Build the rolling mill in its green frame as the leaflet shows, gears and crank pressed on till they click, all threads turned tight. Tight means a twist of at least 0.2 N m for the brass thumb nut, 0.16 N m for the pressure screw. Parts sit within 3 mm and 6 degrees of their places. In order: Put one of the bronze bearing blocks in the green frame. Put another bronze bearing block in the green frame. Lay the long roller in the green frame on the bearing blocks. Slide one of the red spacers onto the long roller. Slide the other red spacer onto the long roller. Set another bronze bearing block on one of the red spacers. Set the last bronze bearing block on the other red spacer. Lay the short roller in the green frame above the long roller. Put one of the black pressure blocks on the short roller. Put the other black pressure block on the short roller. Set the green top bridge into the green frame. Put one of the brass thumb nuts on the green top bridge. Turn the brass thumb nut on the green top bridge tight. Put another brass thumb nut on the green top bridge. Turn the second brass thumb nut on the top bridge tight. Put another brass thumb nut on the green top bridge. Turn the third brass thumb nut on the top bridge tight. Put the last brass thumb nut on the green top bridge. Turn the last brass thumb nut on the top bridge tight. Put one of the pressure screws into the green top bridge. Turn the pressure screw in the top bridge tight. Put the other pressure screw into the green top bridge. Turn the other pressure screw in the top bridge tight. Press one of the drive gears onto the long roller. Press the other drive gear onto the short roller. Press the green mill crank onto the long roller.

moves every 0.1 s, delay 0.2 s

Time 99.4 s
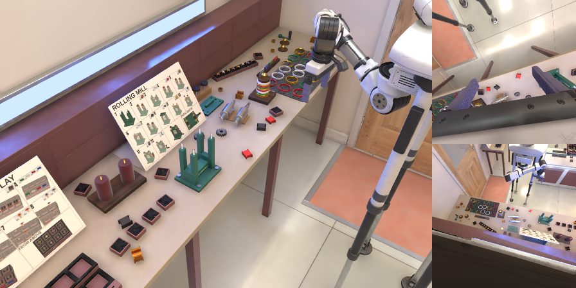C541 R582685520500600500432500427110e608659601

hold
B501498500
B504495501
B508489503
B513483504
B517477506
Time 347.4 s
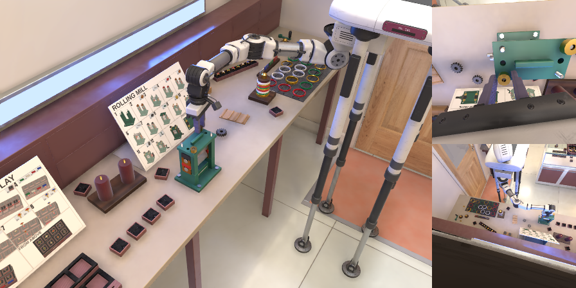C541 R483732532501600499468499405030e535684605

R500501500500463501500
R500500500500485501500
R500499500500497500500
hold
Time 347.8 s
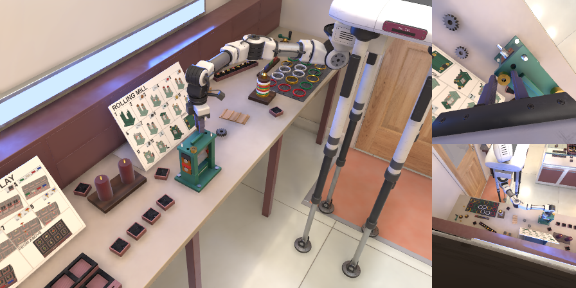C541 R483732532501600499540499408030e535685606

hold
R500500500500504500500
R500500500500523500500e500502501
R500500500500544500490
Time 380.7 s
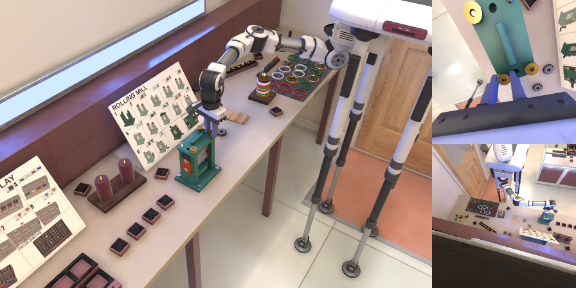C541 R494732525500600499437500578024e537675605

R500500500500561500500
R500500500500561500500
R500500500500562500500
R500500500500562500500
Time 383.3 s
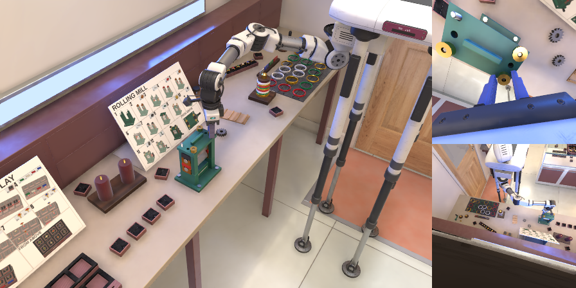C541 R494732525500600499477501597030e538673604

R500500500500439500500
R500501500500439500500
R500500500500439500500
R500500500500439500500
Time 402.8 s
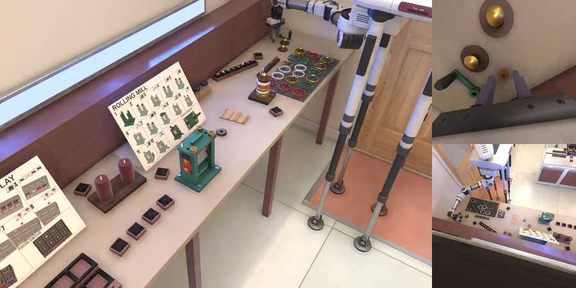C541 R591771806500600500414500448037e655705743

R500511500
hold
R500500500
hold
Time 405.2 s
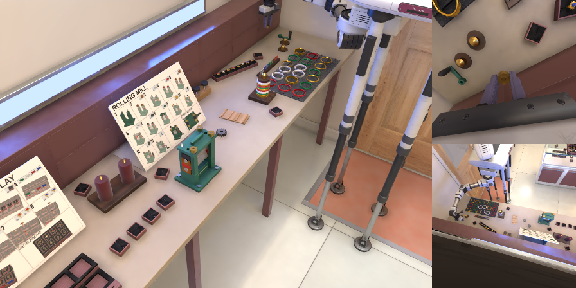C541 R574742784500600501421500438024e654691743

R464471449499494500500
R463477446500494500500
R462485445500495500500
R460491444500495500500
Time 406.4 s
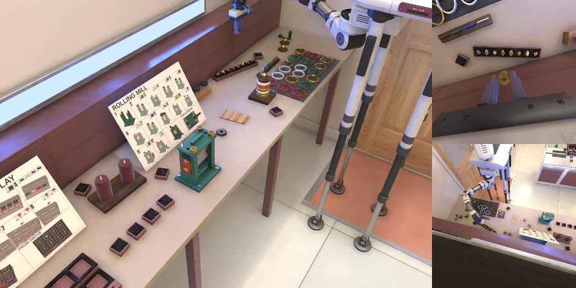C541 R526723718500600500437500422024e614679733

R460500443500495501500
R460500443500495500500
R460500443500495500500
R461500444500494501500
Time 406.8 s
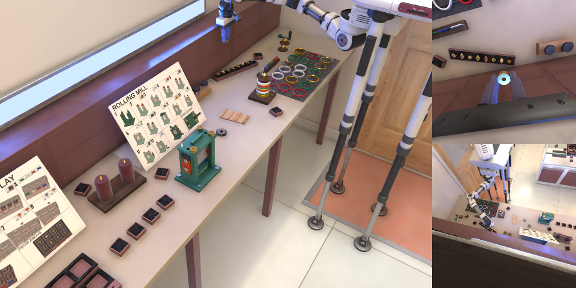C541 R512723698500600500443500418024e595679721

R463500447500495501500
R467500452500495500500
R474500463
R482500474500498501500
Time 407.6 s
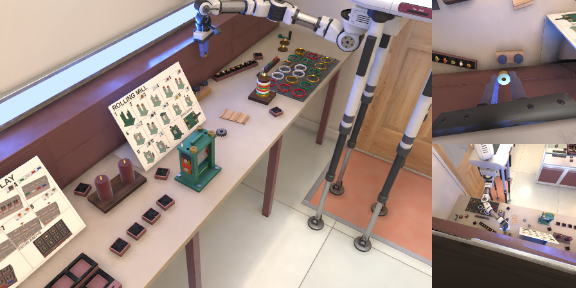C541 R485722660500600500453500412024e570679687

hold
B500503502
B499508506
B497514511
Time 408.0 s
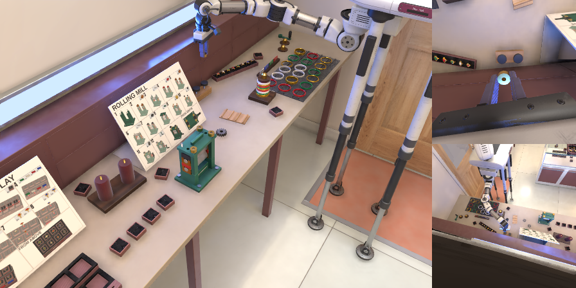C541 R485722660499600500454500411024e570679687

B496520516
B495525519
B495529523
B494533526
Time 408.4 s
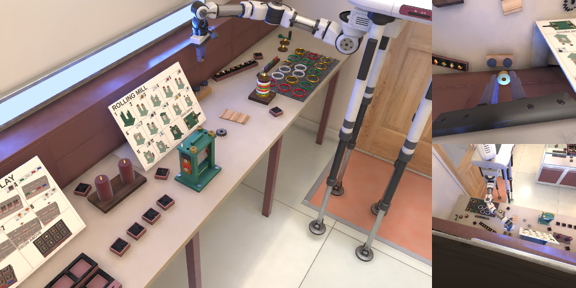C541 R481722647499600500457499410024e566679679

B493537530
B492540532
B492542534
B491544534
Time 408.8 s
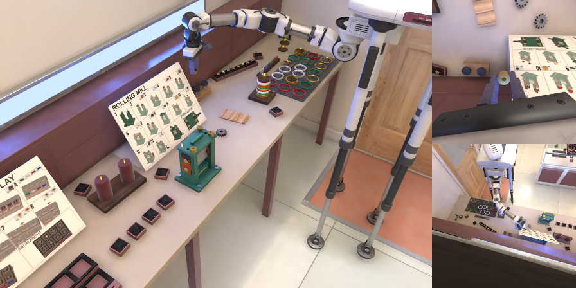C541 R473722617499600500464499407024e557679657

B491545535
B491545535
B491543535
B492542533
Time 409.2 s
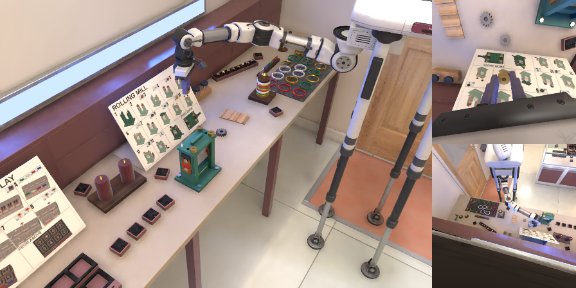C541 R467722577499600500473500404024e546679626

B492539532
B493537529
B494533526
B495529523
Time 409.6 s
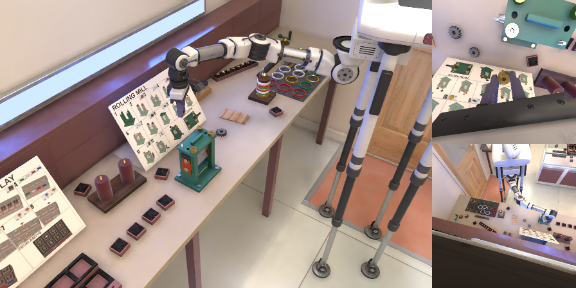C541 R465723539500600500482500402024e539679595

B495524519
B496519515
B498513510
B499507506
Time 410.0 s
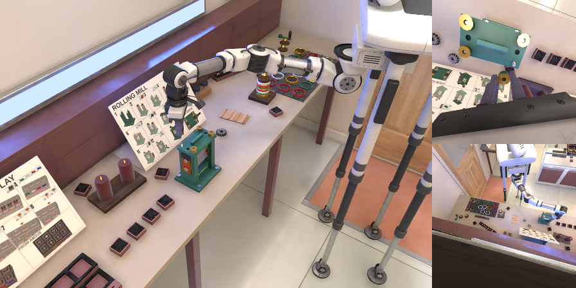C541 R465723514500600500489500401024e536679572

hold
hold
hold
hold
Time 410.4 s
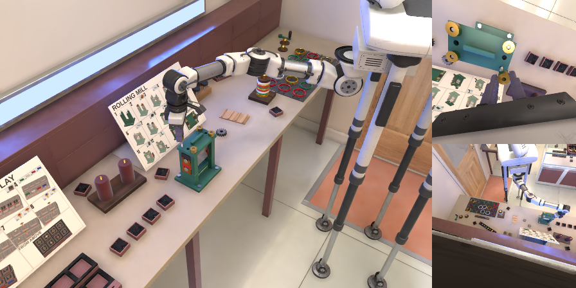C541 R466722508499600500490500400024e535679565

hold
hold
hold
hold
R500502501500496500500
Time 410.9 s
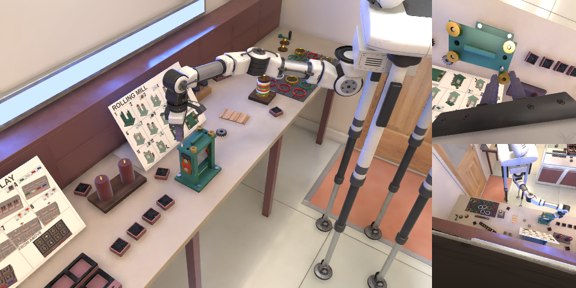C541 R466722509499600500490500400024e535679566

R501504501500492500500
R501506501500487500500
R501508502500485500500
R501509502499484500500
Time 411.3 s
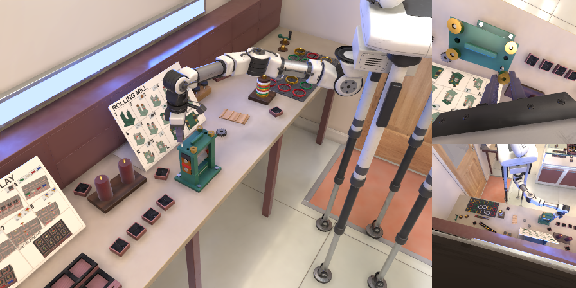C541 R466724509499600500498500400024e535680566

R501508502499485499500
R501506501500489499500
R501505500500494500500
R501506500
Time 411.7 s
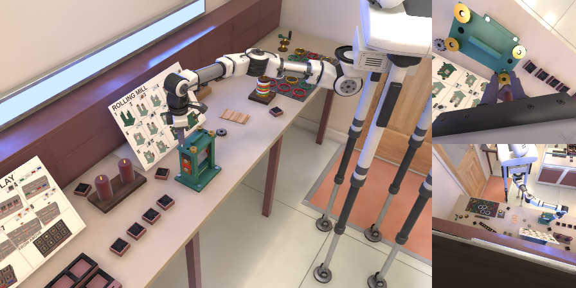C541 R466727510500600499517499401024e535682568

R500506501500499500500
R500504500
hold
hold
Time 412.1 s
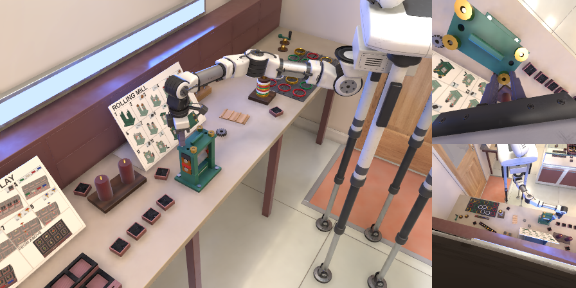C541 R467729510500600499523499403024e535683569

hold
R500502500500500500506
R500505500500504500500
R500504500500524500500
R500502500500547500500
R501500500500559500500
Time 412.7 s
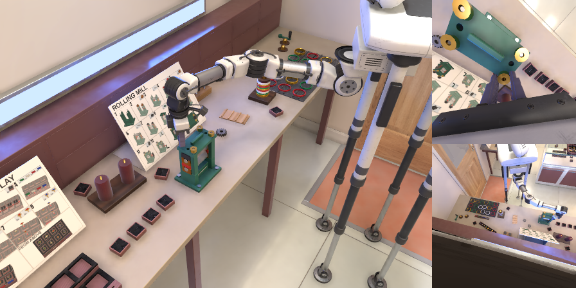C541 R466730510500600499521499402024e534683569

R501500500500561500500
R501500499500562499500
R501500499500562499500
R501500499500562499500
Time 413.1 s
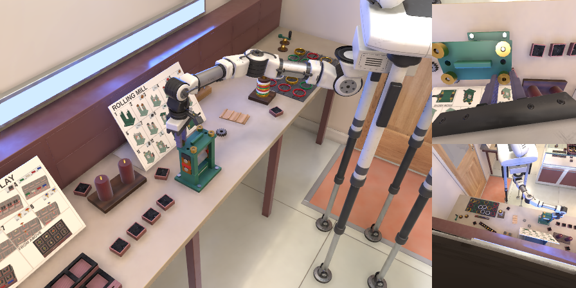C541 R466731510500600499450499414024e535683569

R500500499500561500500
R500500499500562500500
R500500499500562499500
R500500499500562499500
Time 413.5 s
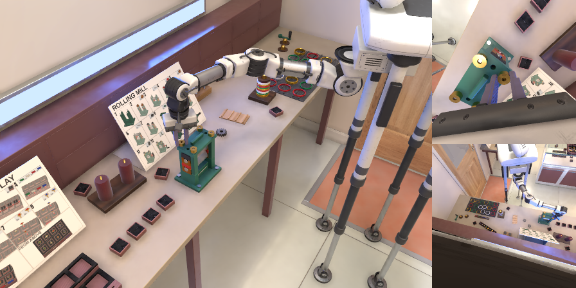C541 R467731510500600499401500484024e535682569

R500500499500562500500
R500500499500562500500
R500500499500561500500
R500500499500561500500
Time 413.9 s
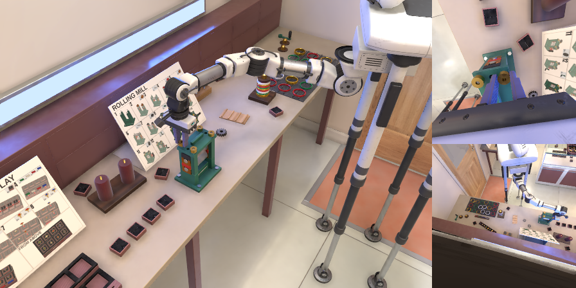C541 R467731510500600499418501557024e535681569

R500500499500562499500
R500500499500562499500
R500500499501562500500
R500500500501562500500
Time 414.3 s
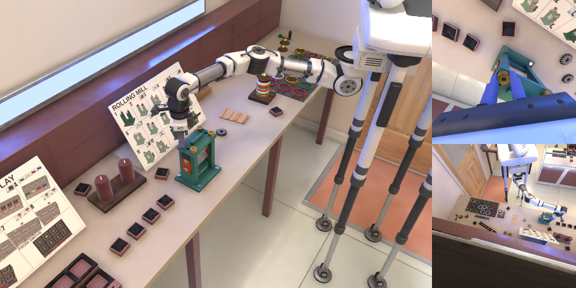C541 R467731510500600499502501600024e535679569

R500500500500562500500
R500500500500562499500
R500500500500561499500
R500500500500561499500
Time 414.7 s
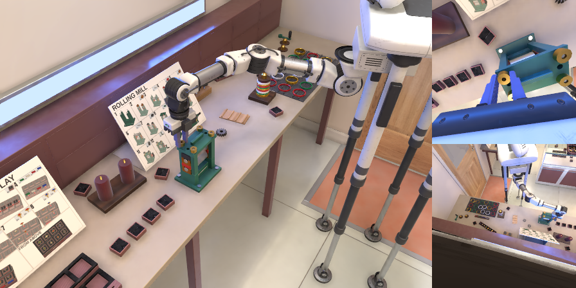C541 R467731510500600499571501570024e535678569

R500500500500558499510
R500500500501538500506
hold
R500500500500502499500
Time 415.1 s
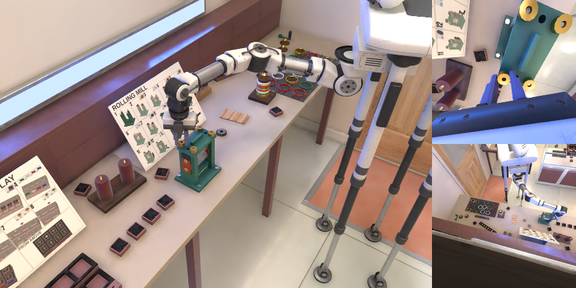C541 R466731510500600499598500481024e536676569

hold
hold
hold
hold
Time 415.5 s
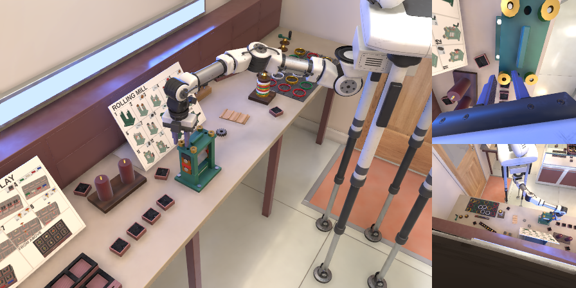C541 R466731510500600499595499468030e536676568

hold
hold
hold
R501500501
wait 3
R499500500500476501500
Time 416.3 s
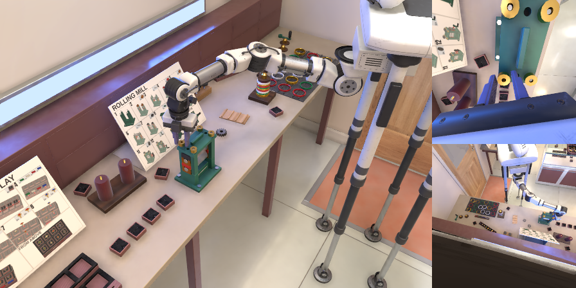C541 R467731510500600499595499469030e536676569

R500500500500452501500
R500500500500440500500
R500501500500439500500
R500501500499439500500
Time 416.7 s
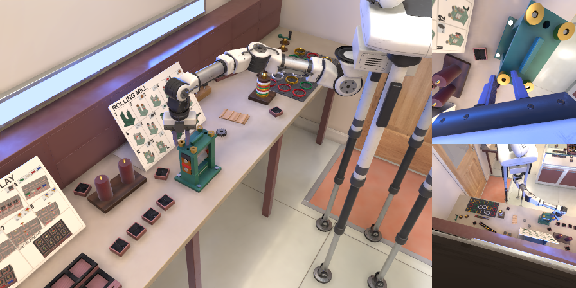C541 R467731510500600499599500511030e536676569

R500500500499439500500
R500500500500438500500
R500500500500438501500
R500500500500439501500
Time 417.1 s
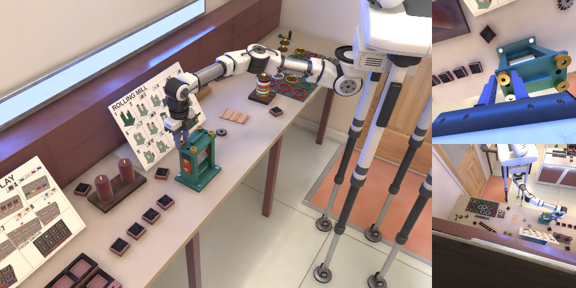C541 R467731510500600499556501583030e535678569

R499500500500439500500
R500500499500439500500
R500500500499438500500
R500500501499438500500
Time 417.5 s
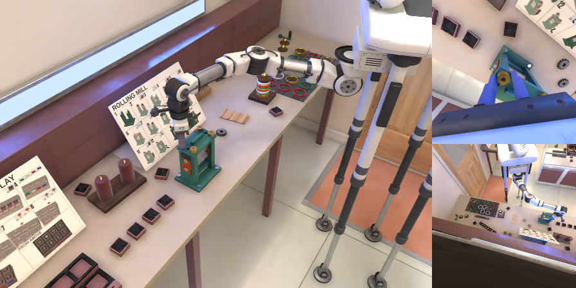C541 R467731510500600499472501596030e535680569

R500500501500439500500
R500500499500439500500
R500500499500439500500
R500500500499439500500
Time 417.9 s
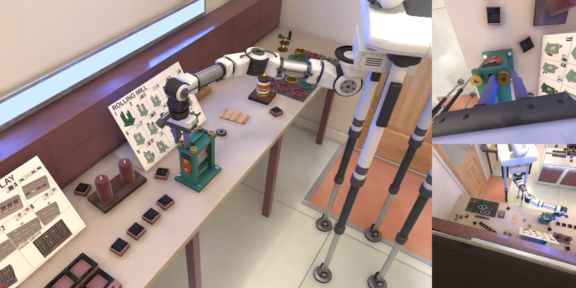C541 R467731510500600499408500540030e535681569

R500500500499438500500
R500500500499438500500
R500500500500439501500
R500500500500439501500
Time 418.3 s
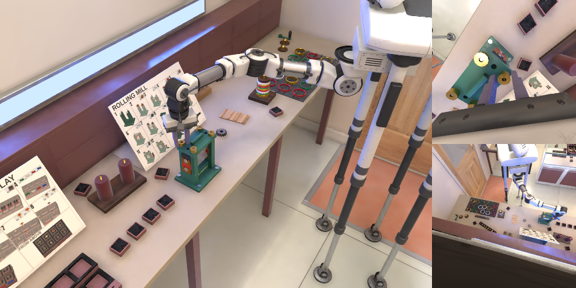C541 R467731510500600499411500455030e535682569

R500500500500439500500
R500501500500439500500
R500501500500443500491
R500500500500463500500
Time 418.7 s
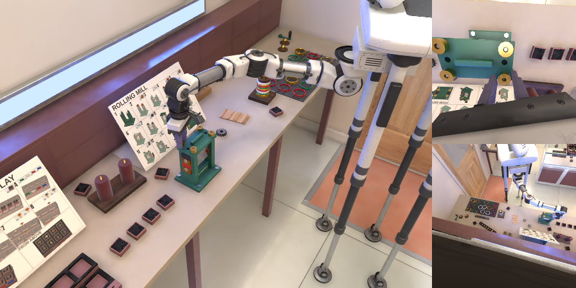C541 R467731510500600499476499403030e534683569

R500499500500485500500
R500500500500497500500
R500500500500504500500
R500500500500524500496
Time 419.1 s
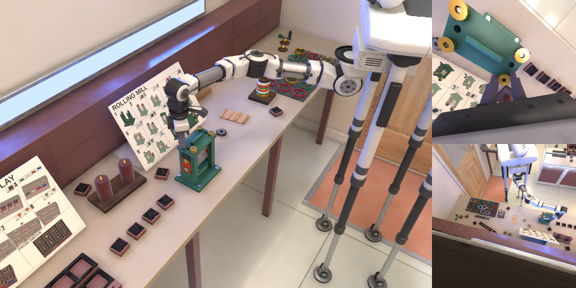C541 R467731510500600499520499402024e534684569

R500500500500546500500
R500500500500559500500
R500500501500562500500
R500500501500562500500
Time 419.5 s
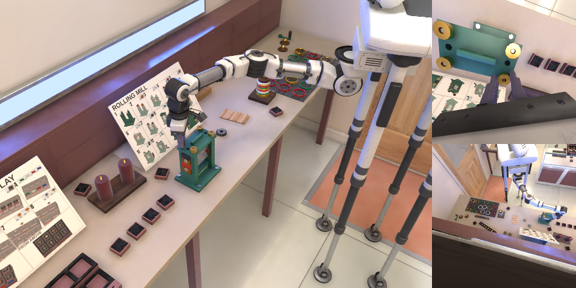C541 R467731510500600499478499403024e534683569

R500500501500561499500
R500500501500561499500
R500500501501561499500
R500500501501562500500
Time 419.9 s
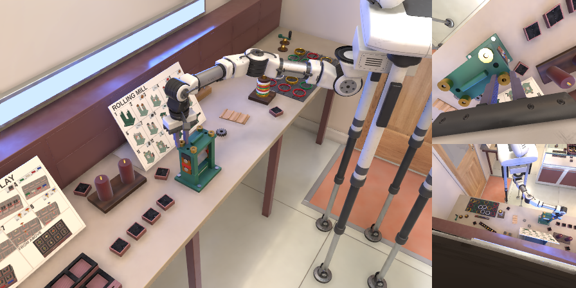C541 R467731510500600499416499445024e535682570

R500500501501562500500
R500500501501561500500
R501500501501561499500
R501500501500562499500
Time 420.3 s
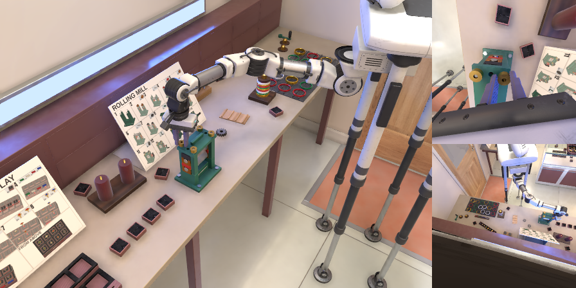C541 R466731510500600499408500539024e535681570

R501500501500562500500
R501500501501561500500
R501500501501561499500
R501500501500561499500
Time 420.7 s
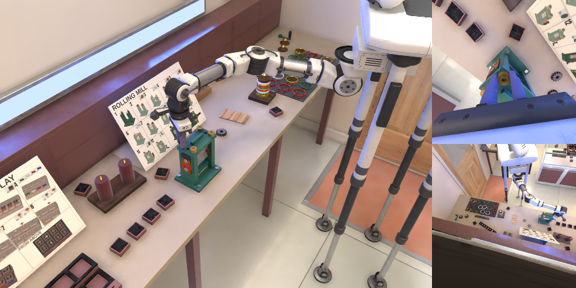C541 R466731510499600499471501596024e535680570

R501499500500562499500
R501499500501562499500
R501499500501561499500
R501499500500561499500
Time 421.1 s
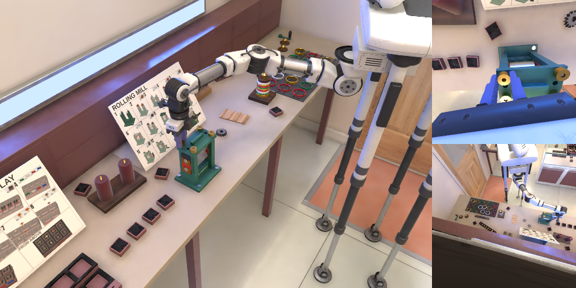C541 R466731510500600499545501589024e535679569

R501499500500561500500
R501499500501562499500
R501499500501558499510
R500499500500537500505
